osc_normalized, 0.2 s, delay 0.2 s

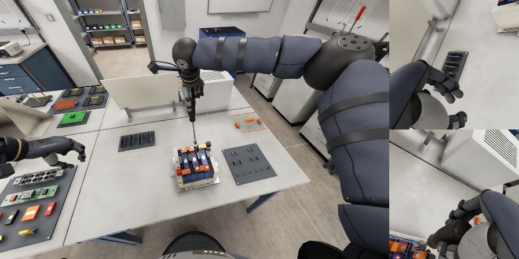R 568 -14 330, -24 -8 -97, 97 -10 -23, 22, tips 20 27 125, 23 64 125, 6 64 125, -10 43 56, -22 42 51. L 391 400 243, 0 0 -100, -82 57 0, 19, tips 15 -30 124, 24 -64 125, 7 -64 125, -10 -40 66, -22 -39 60. Base. Camera 128 -5 676, 67 -4 -74, -5 -100 0

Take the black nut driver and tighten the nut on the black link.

[0.037, 0.039, -0.032, 0.011, 0.073, 0.069, 0.85, 0.000, 0.000, 0.000, 0.000, 0.000, 0.000, 0.000, 0.000, 0.000, 0.000, 0.000, 0.000, 0.000, 0.000, 0.000, 0.000, 0.000, 0.000, 0.000, 0.000, 0.000, 0.60, 0.000, 0.000, 0.000, 0.000, 0.000, 0.000, 0.000, 0.000, 0.000, 0.000, 0.000, 0.000, 0.000, 0.000, 0.000, 0.000, 0.000, 0.000]
